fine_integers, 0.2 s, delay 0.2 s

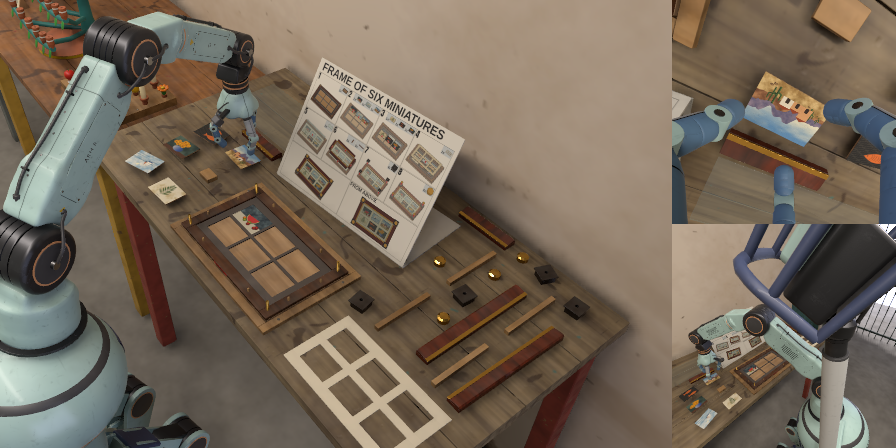R 574 99 67, 0 0 -100, 28 96 0, 68, tips 0 -42 147, 36 21 147, -36 21 147. Base. Camera -368 -892 1075, 58 43 -69, 61 -80 1
57446,9863,6748,-4433,-31063,-69,6817,0,-4217,14696,3648,2126,14694,-3626,2093,14667,0,0,0

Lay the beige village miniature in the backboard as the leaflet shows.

57501,9796,6516,-4577,-31092,-141,6822,0,-4224,14693,3652,2136,14687,-3623,2081,14673,1,-5,-1
